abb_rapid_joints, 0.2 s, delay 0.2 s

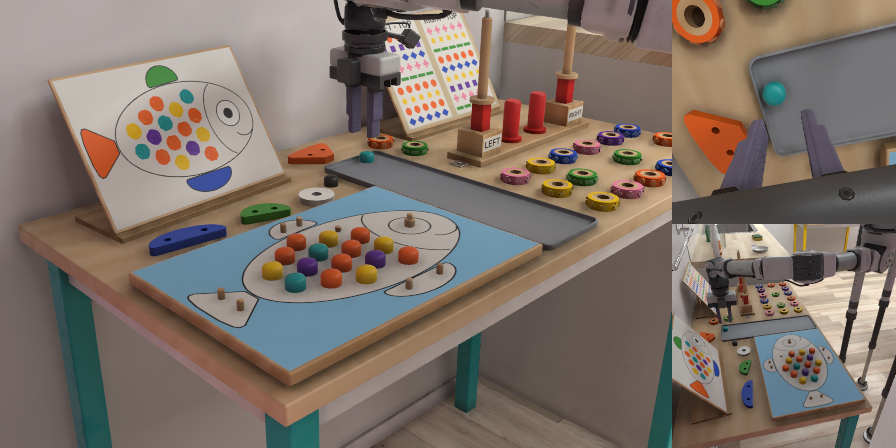R joints -10 97 102 78 81 80 43, 770 -287 836, 0 0 -100, -94 34 0, 31. Torso joints 603. Base. Camera 254 837 1200, 41 -82 -40, -89 -45 -1
MoveAbsJ [-9.6,96.6,101.9,78.1,81.1,80.0,42.9], vmax, fine, tool0;
g_MoveTo 30.9;
Set_torso [602.9];
Set_base [0.0,0.0,0.0];

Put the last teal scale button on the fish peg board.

MoveAbsJ [-7.2,95.7,102.3,75.6,81.7,79.4,43.0], vmax, fine, tool0;
